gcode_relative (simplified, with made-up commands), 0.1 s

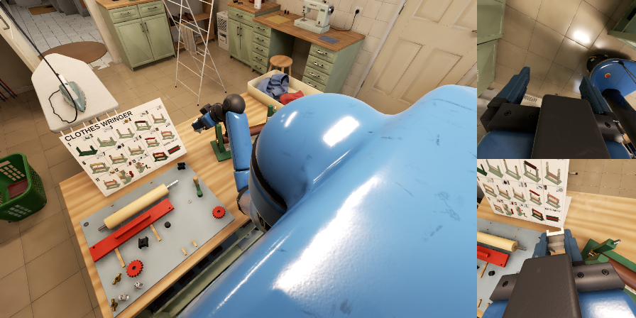R 574 -487 1084, 76 11 -64, 14 -99 0, 29. L 321 669 842, 0 0 -100, 0 -100 0, 94. Base. Head -55 51. Camera 74 -63 1627, 36 -52 -77, -82 -57 0

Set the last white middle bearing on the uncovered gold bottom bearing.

T1 G91 G1 X-0.6 Y-9.3 Z4.1 A-0.1 B-0.1 C-3.9 S20.0
